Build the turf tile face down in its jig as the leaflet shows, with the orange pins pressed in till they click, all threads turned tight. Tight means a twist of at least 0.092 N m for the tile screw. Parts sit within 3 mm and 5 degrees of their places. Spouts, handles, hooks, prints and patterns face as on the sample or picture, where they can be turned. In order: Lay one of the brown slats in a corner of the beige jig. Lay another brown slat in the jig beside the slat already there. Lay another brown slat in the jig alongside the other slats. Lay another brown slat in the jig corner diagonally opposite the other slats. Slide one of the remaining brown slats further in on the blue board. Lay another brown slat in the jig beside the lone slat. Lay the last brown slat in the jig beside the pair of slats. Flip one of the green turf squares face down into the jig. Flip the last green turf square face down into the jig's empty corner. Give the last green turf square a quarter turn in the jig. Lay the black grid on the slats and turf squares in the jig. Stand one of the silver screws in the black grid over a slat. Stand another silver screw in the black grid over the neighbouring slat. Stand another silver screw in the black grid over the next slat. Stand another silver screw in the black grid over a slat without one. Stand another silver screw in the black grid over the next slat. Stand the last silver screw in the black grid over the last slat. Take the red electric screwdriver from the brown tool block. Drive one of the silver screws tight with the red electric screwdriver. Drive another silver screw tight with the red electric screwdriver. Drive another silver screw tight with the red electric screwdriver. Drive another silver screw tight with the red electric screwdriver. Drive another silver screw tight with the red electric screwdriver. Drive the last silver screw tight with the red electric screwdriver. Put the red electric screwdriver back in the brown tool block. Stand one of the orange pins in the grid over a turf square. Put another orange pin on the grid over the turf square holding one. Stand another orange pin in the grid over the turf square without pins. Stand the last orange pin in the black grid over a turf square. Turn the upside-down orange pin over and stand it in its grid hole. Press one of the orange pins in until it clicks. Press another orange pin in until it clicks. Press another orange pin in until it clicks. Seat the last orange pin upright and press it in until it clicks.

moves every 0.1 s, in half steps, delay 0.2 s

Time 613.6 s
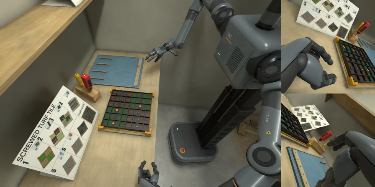C551 R524678480441579484441444442096t517487622i529606623m506607625r487540566e604576522 L511680291512540591598482495011t517473623i525435625m506456575r487460567e596612278

R495456501496492467500
R493458512503500467500
R491460523509506468500
R488458532513514473500
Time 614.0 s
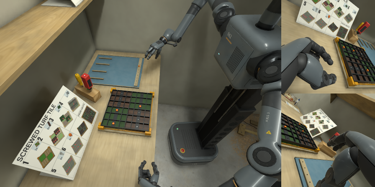C551 R523669478463590475434456439096t517487622i529606623m506607625r487540566e610570522 L511680291512540591598482495011t517473623i525435625m506456575r487460567e596612278

R486456540517520478500
R483452541519524483500
R479450544518528489500
R478448543516530496500
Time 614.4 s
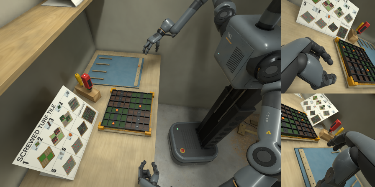C551 R521660486480597489421477444096t517487622i529606623m506607625r487540566e616564520 L511680291512540591598482495011t517473623i525435625m506456575r487460567e596612278

R477448540516528500500
R478448534516526505500
R480452530512524507500e514482492
R483458522509520508500e507484492
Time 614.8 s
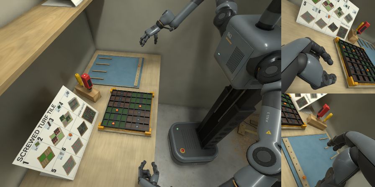C551 R516650496482598506410486459096t517487622i529606623m506607625r487540566e619558518 L511680291512540591598482495011t517473623i525435625m506456575r487460567e596612278

R487470518508514507500e506488494
R490476510503508506500e505494496
R496486507502506504500
R498494503
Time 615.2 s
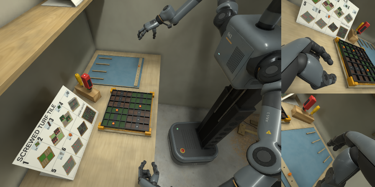C551 R512641501478596516406483471096t517487622i529606623m506607625r487540566e621555516 L511680291512540591598482495011t517473623i525435625m506456575r487460567e596612278

hold
hold
hold
hold
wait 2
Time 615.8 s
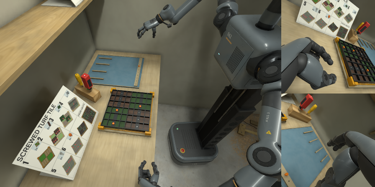C551 R512640502477596517405483472096t517487622i529606623m506607625r487540566e622554516 L511680291512540591598482495011t517473623i525435625m506456575r487460567e596612278

hold
R488500500494502494500t500512502i499490502m500495500
R477500500489506491500t500518502i499485502m500489500
R468506500485508487500t500517502i499485501m500488500
R462508501483508486500t500513500i499489500m500488500e456504500
R464518498481508485500t500512500i499490500m500488500e461532515
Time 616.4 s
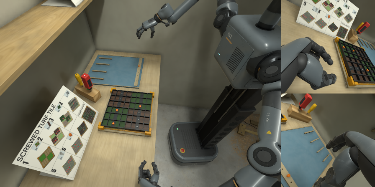C551 R509640502482598512404485476081t517500624i528595625m506600625r487540566e618553515 L511680291512540591598482495011t517473623i525435625m506456575r487460567e596612278

R468538500482508487500t500514500i499489500m500488500
R476562502485508489500t500515500i499490500m500488500
R486574504t500511500i499490500m500488500
R495576501t500509500i499488500m500488500
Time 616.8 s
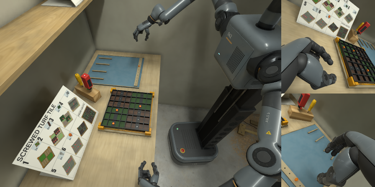C551 R502647502493600500402493484052t517515624i527581625m506585625r487540566e610560519 L511680291512540591598482495011t517473623i525435625m506456575r487460567e596612278

R500576500t500501500i499494500m500488500
R501576498t500502500i499493500m500495500
R501576498t500502500m500495500
R500576500t501512497i499492498m500495498r500500499
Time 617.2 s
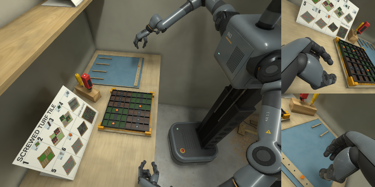C551 R501664502495600498401495485030t517524624i526570625m506571625r487540566e608580523 L511680291512540591598482495011t517473623i525435625m506456575r487460567e596612278

R499576502t500502500i500499500m500497500r500500501
R500578500i500501500
R501576498r500500501
R501576498
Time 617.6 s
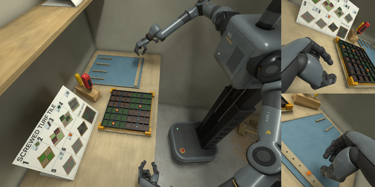C551 R501679501495600498401495485018t517531622i525564624m506566624r487540566e607595524 L511680291512540591598482495011t517473623i525435625m506456575r487460567e596612278

R500576500
R500574500
R499560502
R502542501
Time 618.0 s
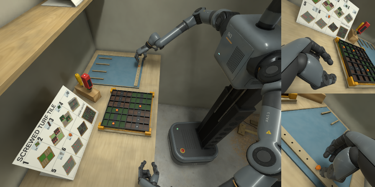C551 R501698501495600498401494484024t517527624i525567625m506567625r487540567e606609521 L511680291512540591598482495011t517473623i525435625m506456575r487460567e596612278

R502520501
hold
R500498500
hold
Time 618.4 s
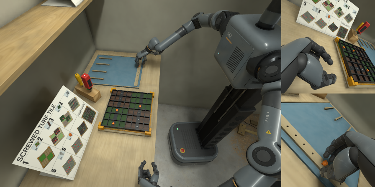C551 R501705501494600498401494484024t517527624i525567625m506567625r487540567e605616518 L511680291512540591598482495011t517473623i525435625m506456575r487460567e596612278

hold
R498500499
R493506500
R486512504
R485516503
R487520502
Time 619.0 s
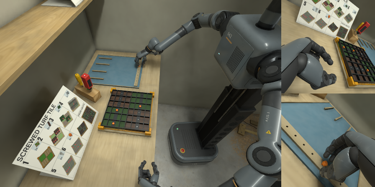C551 R501706501494600498401494484024t517527624i525567625m506567625r487540567e605617518 L511680291512540591598482495011t517473623i525435625m506456575r487460567e596612278

R494518503
R500514500
hold
hold
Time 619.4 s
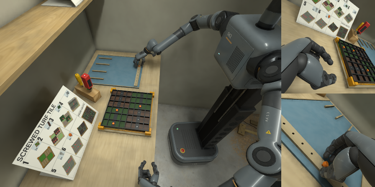C551 R498710501495600498401494484024t517527624i525567625m506567625r487540567e602619516 L511680291512540591598482495011t517473623i525435625m506456575r487460567e596612278

hold
hold
Rt500506500i499494500m500494500
hold
R502500501t500506500i499494500m500494500
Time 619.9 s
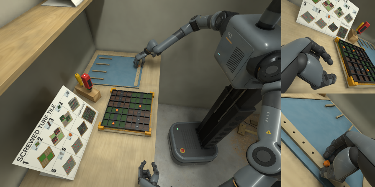C551 R498710501494600499401494484024t517527624i525567625m506567625r487540567e602620516 L511680291512540591598482495011t517473623i525435625m506456575r487460567e596612278

Rt500506500i499494500m500494500
Rt500505500i499494500m500494500
Rt500500499i499493500m500494500
Rt500500499m500499499
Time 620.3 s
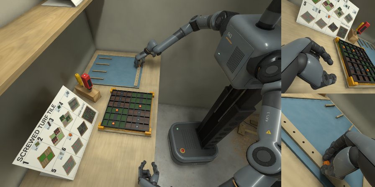C551 R498710501494600499401494484010t517533624i525559625m506559625r487540567e602620516 L511680291512540591598482495011t517473623i525435625m506456575r487460567e596612278

Rt501509498i500496498m500497498r500500499
Rt501516496i500495497m500495497r500500497
hold
Ri500494498r500500497
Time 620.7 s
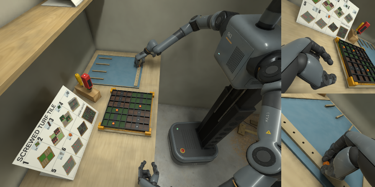C551 R498710501494600499401494484006t517533624i524556625m506557625r487540567e602620516 L511680291512540591598482495011t517473623i525435625m506456575r487460567e596612278

Rm500494497r500500497
Rr500500497
Ri499493497r500500497
hold
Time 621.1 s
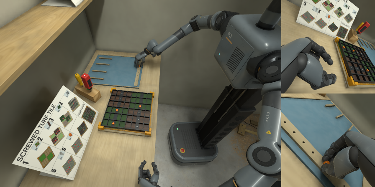C551 R499710501494600499401494484005t517535624i524557625m506557625r487541563e602620516 L511680291512540591598482495011t517473623i525435625m506456575r487460567e596612278

Rt501514495m500493497r500500497
R501500498
R500500496t502515495i499493498r500501497
R501500494
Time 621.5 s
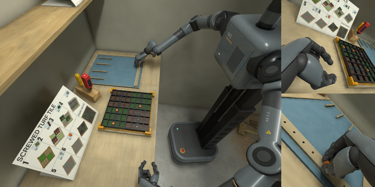C551 R498710501494600499401494484005t517536624i524557625m506557625r487541559e602620516 L511680291512540591598482495011t517473623i525435625m506456575r487460567e596612278

Ri499492497
R502500497r500501499
Rt501515495
Rm500492496r500501499
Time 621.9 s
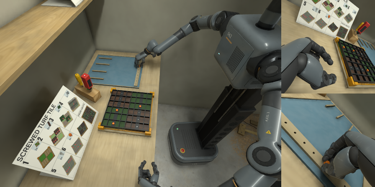C551 R499710501494600499401494484004t517536624i524556625m506557625r487542557e602620516 L511680291512540591598482495011t517473623i525435625m506456575r487460567e596612278

hold
R501494498
R501488498
R499474497
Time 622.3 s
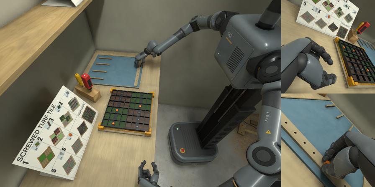C551 R499710501494600499401494484004t516536624i524556624m506557624r486543556e603620516 L511680291512540591598482495011t517473623i525435625m506456575r487460567e596612278

R500456493t502516495
R502448473
R505450443
R507460416499500497500
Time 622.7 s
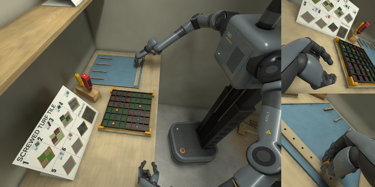C551 R499703499494600499401494484004t517536624i524556624m506557624r486543556e604617517 L511680291512540591598482495011t517473623i525435625m506456575r487460567e596612278

R507474405
R508488398
R506496397
R506500397
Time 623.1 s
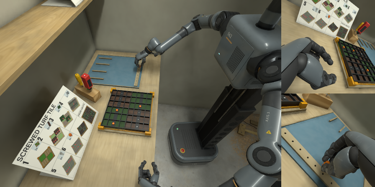C551 R500696481495600498401495484004t517536624i524556624m506557624r486543556e605619517 L511680291512540591598482495011t517473623i525435625m506456575r487460567e596612278

R508500398501500498500
R509500397e476542465
R507500396
R506500397498500499500
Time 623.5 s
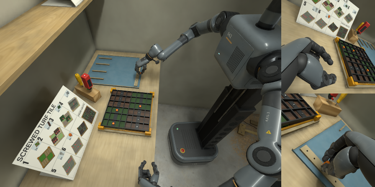C551 R501695459496600499401496485004t517536624i524556624m506557624r486543556e603629510 L511680291512540591598482495011t517473623i525435625m506456575r487460567e596612278

R508498398
R508498398
R509500397501500498500
R509506404e469528445
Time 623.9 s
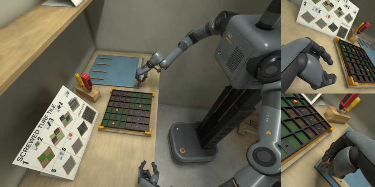C551 R503695436496600498401496485004t517536624i524556624m506557624r486543556e598638501 L511680291512540591598482495011t517473623i525435625m506456575r487460567e596612278

R509514417
R508520438
R508522458
R506516478498500499500
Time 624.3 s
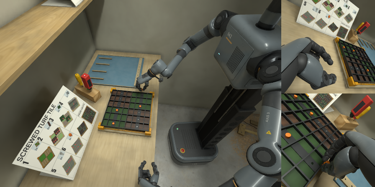C551 R505697416497600499401497484004t517536624i524556624m506557624r486543556e592645489 L511680291512540591598482495011t517473623i525435625m506456575r487460567e596612278

R502508492
hold
hold
R496502502507500500500
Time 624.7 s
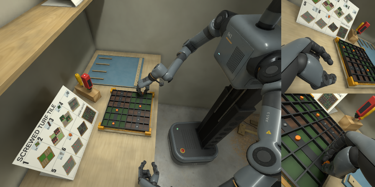C551 R506699412497600498401497485004t517536624i524556624m506557624r486543556e591648484 L511680291512540591598482495011t517473623i525435625m506456575r487460567e596612278

R495506501513500501500
R495508501513500501500
R496508502510500499500
R498506499504500500500
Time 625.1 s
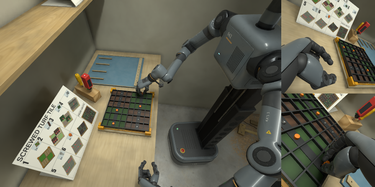C551 R505700412497600505401498484004t517536624i524556624m506557624r486543556e590648483 L511680291512540591598482495011t517473623i525435625m506456575r487460567e596612278

R500506500
hold
hold
hold
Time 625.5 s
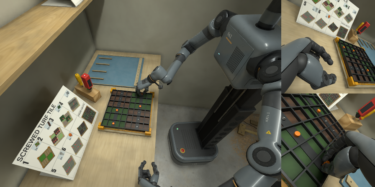C551 R505702413497600508401498484004t517536624i524556624m506557624r486543556e589648482 L511680291512540591598482495011t517473623i525435625m506456575r487460567e596612278

R500502500
R500504500
R502504501
R502504501
R500504500
R501504498
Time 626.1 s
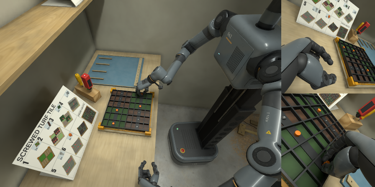C551 R505702413497600508401498484004t517536624i524556624m506557624r486543556e589648482 L511680291512540591598482495011t517473623i525435625m506456575r487460567e596612278

hold
hold
hold
R500504500t503523490i499489496m500490495r500500501
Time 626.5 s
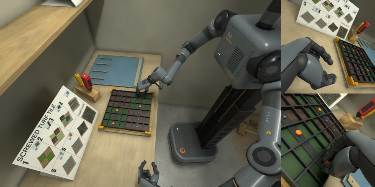C551 R505703412497600508401498484004t517536624i524556624m506557624r486543556e589648482 L511680291512540591598482495011t517473623i525435625m506456575r487460567e596612278

R500506500t503526489i499488495m500489495
R502508501m500488495
R501508503m500488494
R501510503501500498500
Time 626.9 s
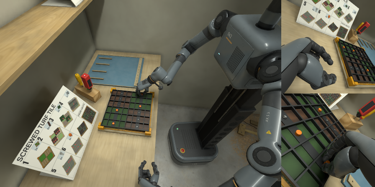C551 R505703412497600508401498484003t517537623i524556624m506557624r486543557e589648481 L511680291512540591598482495011t517473623i525435625m506456575r487460567e596612278

R501510503m500487494r500500499
R502512501
hold
hold
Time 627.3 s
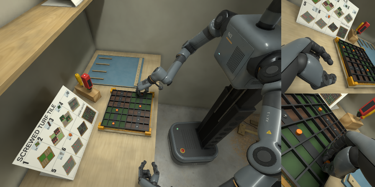C551 R505704413497600508401498484003t517537623i524556624m506557624r486543557e589648481 L511680291512540591598482495011t517473623i525435625m506456575r487460567e596612278

hold
R499504502
hold
hold
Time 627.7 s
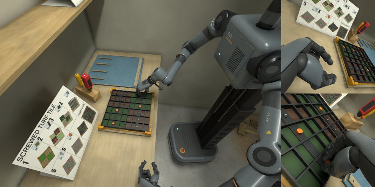C551 R505704413497600508401498484003t517537623i524556624m506557624r486543556e589648481 L511680291512540591598482495011t517473623i525435625m506456575r487460567e596612278

R500502500t502513496i500494498m500494497
Rt500501500i500500501m500499500
Rt500499500i500501500m500501500
Rt500499500i500501500m500502500
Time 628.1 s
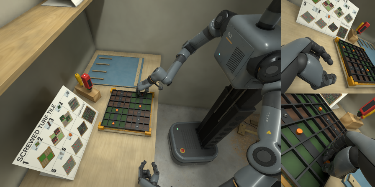C551 R505704413497600508401498484004t517536624i524556625m506557625r486543556e589648481 L511680291512540591598482495011t517473623i525435625m506456575r487460567e596612278

Rt500499499i500502499m500502499
Rt500498500i500503500m500503500
Rt500492500i501510500m500509500r500499504
Rt500491500i501512500m500510500r500499505
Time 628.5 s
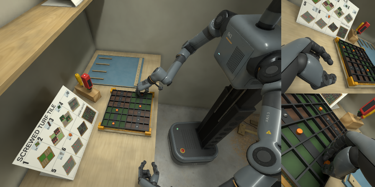C551 R505704412497600508401499484008t517534623i524558624m506560624r486543556e589648481 L511680291512540591598482495011t517473623i525435625m506456575r487460567e596612278

Rt500494500i501512500m500506500r500499505
Ri501508500m500501500r500499506
Ri500501500r500499505
Ri500497500r500499505
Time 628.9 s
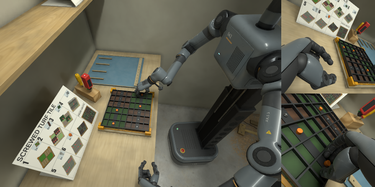C551 R505704413497600508401499484026t517526624i526570624m506569625r487541561e589648481 L511680291512540591598482495011t517473623i525435625m506456575r487460567e596612278

Ri500496500
hold
hold
hold
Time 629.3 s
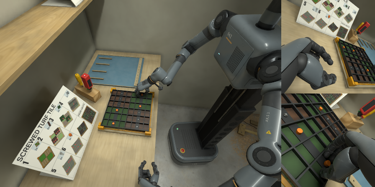C551 R505704413497600508401499484025t516526624i525568624m506567625r487540567e589648481 L511680291512540591598482495011t517473623i525435625m506456575r487460567e596612278

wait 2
R500498500
R500496500
R499488502
R499480502
R500474500
R500470500e492492509
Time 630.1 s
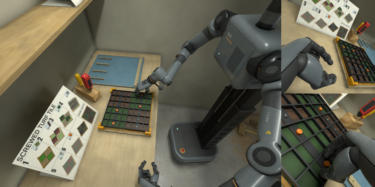C551 R505703413497600508401499484025t516526624i525567624m506567625r487540567e589648481 L511680291512540591598482495011t517473623i525435625m506456575r487460567e596612278

R502476501
hold
R500498500
hold
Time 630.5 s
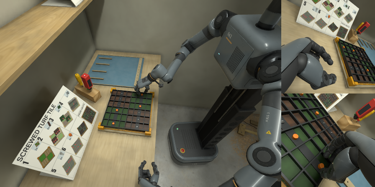C551 R505698413497600508401498484025t516526624i525567624m506567625r487540567e588647483 L511680291512540591598482495011t517473623i525435625m506456575r487460567e596612278

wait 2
Ri500501501
Rt515506500i501512502m500505502r500500501
Rt539523493i503536498m500524505r500499515
Rt550542478i506556486m500555498r499526547
Rt538556462i507560473m500568484r494577546
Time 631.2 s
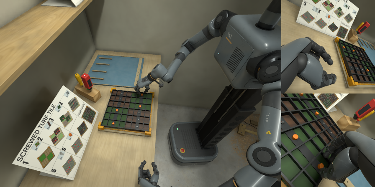C551 R505697413497600508401499484026t519527624i526570625m506568625r487540567e588647483 L511680291512540591598482495011t517473623i525435625m506456575r487460567e596612278

Rt504558456i504537479m500558475r492598519
Rt489539470i502517487r493578489
Rt486520486i501506494m500511491
Rt494503500i498484510m500496503
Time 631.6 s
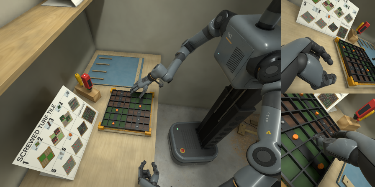C551 R505697413497600508401499484037t573582589i532634605m506637615r482605620e588647483 L511680291512540591598482495011t517473623i525435625m506456575r487460567e596612278

Rt500490511i493434514m500450521r502479512
Rt495478519i492406484m500404500r507424512
Rt483469522i494424453m500403460r508400475
Rt479476515i498466449m500440443r506425442
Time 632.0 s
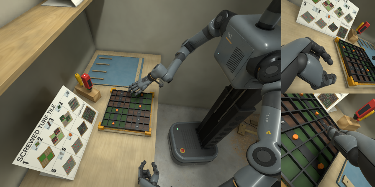C551 R505697413497600508401499484011t560599578i530617614m506637615r479636606e588647483 L511680291512540591598482495011t517473623i525435625m506456575r487460567e596612278

Rt483482509
Rt493493503
Rt498497499i500500498m500500493
R501500503t498498501i500500498m500501495r500500498
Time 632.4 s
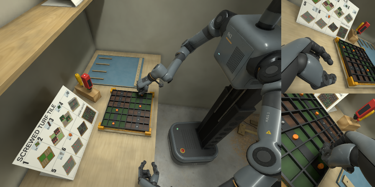C551 R505697413497600508401499484000t541570600i525542567m506540572r487537566e588647483 L511680291512540591598482495011t517473623i525435625m506456575r487460567e596612278

R505504507497500501500
R509510517495500501500t497499502
R515516530491500504500t498500500
R517520538488500505500t498500500
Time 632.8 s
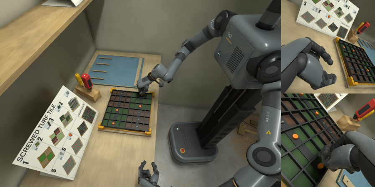C551 R505698413497600507401498484000t539565601i525542565m506541565r487537560e588647483 L511680291512540591598482495011t517473623i525435625m506456575r487460567e596612278

R515520534491500504500
R510514522494500503500
hold
R501502503
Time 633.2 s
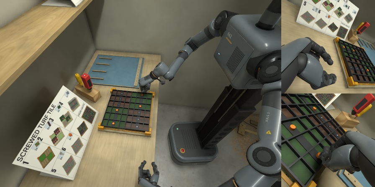C551 R508702420495600500401495485000t538564602i525542565m506541565r487537559e596647490 L511680291512540591598482495011t517473623i525435625m506456575r487460567e596612278

R500500500
Rt499500500
R500500500
R496506495498500499500
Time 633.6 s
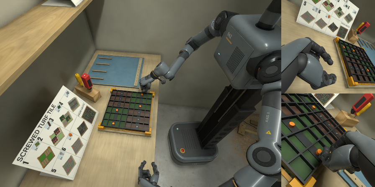C551 R509702421494600499401494485000t538564602i525542564m506541565r487537559e598647491 L511680291512540591598482495011t517473623i525435625m506456575r487460567e596612278

R494514490
R495520488
R496522491
R500522496
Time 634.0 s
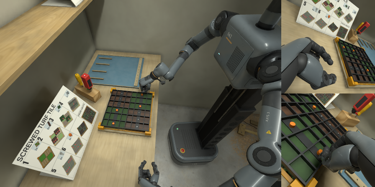C551 R508703420494600498401494485000t538563602i525542564m506541565r487537559e597647489 L511680291512540591598482495011t517473623i525435625m506456575r487460567e596612278

R503520499
R506524501
R505530503i500501500
R505536503
